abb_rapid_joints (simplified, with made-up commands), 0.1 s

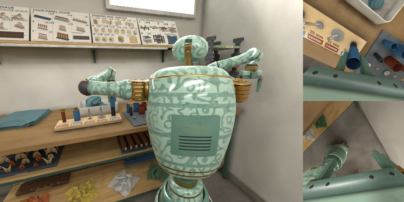R joints 111 -20 63 124 10 140 15, 319 -419 267, 0 0 -100, 0 -100 0, 110. L joints 96 84 -72 98 -135 127 11, 434 510 161, 0 0 -100, 68 -73 0, 35. Torso joints 249. Base. Camera -638 124 445, 96 7 -26, 7 -100 -1
T_ROB_R: MoveAbsJ [111.1,-20.1,62.8,124.3,10.2,140.4,15.1], v10, fine, tool0;
T_ROB_R: g_MoveTo 110.0;
T_ROB_L: MoveAbsJ [95.9,84.0,-72.3,98.1,-134.5,127.4,11.4], v10, fine, tool0;
T_ROB_L: g_MoveTo 34.9;
Set_torso [248.5];
Set_base [0.0,0.0,0.0];

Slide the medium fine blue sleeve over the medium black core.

T_ROB_L: MoveAbsJ [94.6,84.2,-72.4,98.5,-133.3,125.1,13.0], v60, fine, tool0;
T_ROB_L: g_MoveTo 31.2;
Set_base [-0.1,0.0,0.0];
